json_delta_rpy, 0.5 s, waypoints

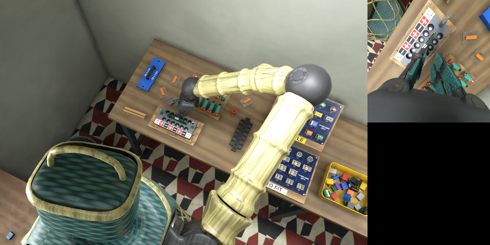R 592 16 923, -4 16 -99, 95 30 1, 21. Base. Camera 64 -168 2269, 33 11 -94, 34 -94 1

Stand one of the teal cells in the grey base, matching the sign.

{"arm": {"position": {"x": 78.0, "y": -54.0, "z": -14.9}, "rotation": {"roll": 12.5, "pitch": 4.6, "yaw": 32.7}}, "base": {"forward": -0.1, "left": 0.0, "turn_left": 0.0}}
